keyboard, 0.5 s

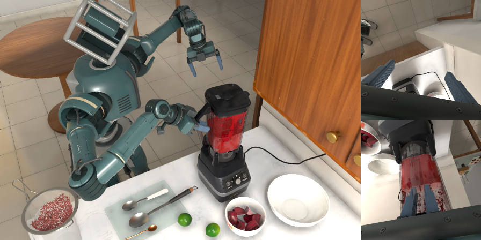R 62 830 889, 73 63 27, -35 1 94, 16. L 96 846 1260, 31 95 -3, 95 -31 -4, 106. Base. Camera 1165, -2 67 74, 100 3 0

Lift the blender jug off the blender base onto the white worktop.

R> a2 r32 w2 l1 x16
